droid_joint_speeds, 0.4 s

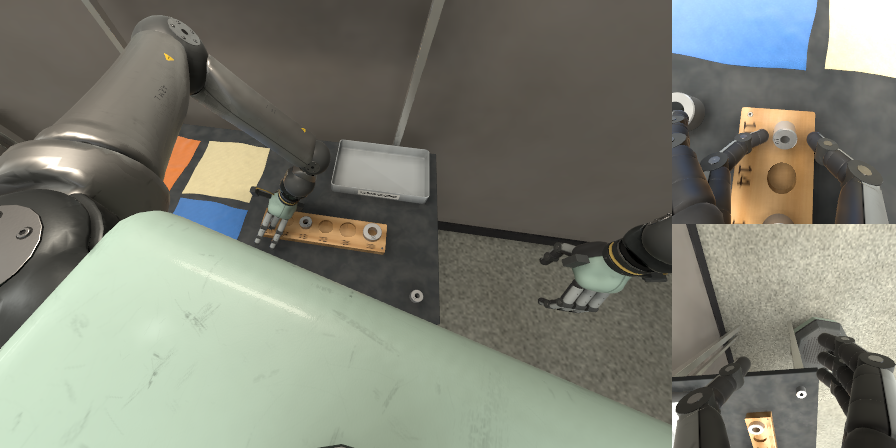R joints 115 67 -129 121 -72 0 -53, 417 -361 193, -1 0 -100, -97 -24 1, 77, tips 0 -48 145, 23 46 147, 0 47 147, -23 46 147. L joints 88 33 -135 106 -75 -14 -1, 375 354 41, -14 46 -88, 97 24 -3, 43, tips 0 36 145, 23 -101 130, 0 -25 146, -23 -102 130. Torso joints 881. Base. Camera 112 24 736, 41 18 -90, 39 -92 0

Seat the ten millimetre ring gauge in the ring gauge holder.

[-0.01, 0.00, 0.00, 0.00, 0.01, -0.01, 0.00, 0.39, 0.000, 0.000, 0.000, 0.000, 0.000, 0.000, 0.000, 0.000, 0.000, 0.000, 0.000, 0.000, -0.01, -0.01, -0.01, -0.01, 0.01, 0.00, 0.00, 0.66, 0.000, -0.008, 0.000, 0.000, -0.003, -0.001, 0.000, 0.009, 0.000, 0.000, 0.000, 0.000, 0.004, 0.000, 0.000, 0.000]
